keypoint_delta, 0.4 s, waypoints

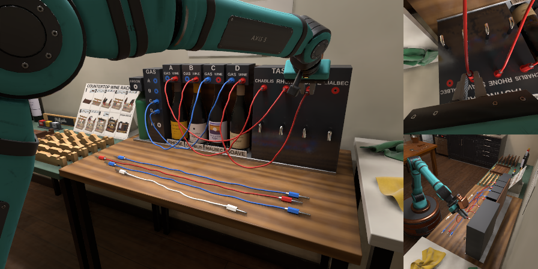R 318 128 775, 36 63 69, -89 1 46, 15. Camera 427, -1 32 95, 100 3 0

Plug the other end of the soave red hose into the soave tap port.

R515502521484498511509497497
